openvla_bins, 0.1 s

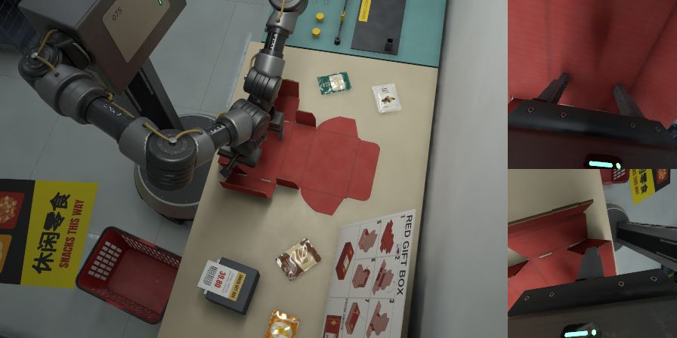R -62 -19 1318, -23 30 93, -92 -36 -12, 0. L 42 -115 1437, 9 40 91, -95 -24 20, 84. Base. Camera 1288, -9 -39 -91

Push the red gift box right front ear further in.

133 130 130 130 124 130 1 128 128 128 128 128 128 196 128 128 128
